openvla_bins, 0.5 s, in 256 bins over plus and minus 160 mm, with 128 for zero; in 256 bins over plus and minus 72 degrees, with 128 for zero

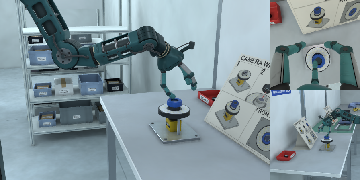R 181 -11 1123, 51 81 27, -36 49 -79, 73, tips 0 -39 152, 34 20 153, -48 28 155. Base. Camera 481, 0 -96 -29

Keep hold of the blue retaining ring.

100 151 124 111 91 170 111 128 128 128 128 128 128 139 121 126 128 128 128
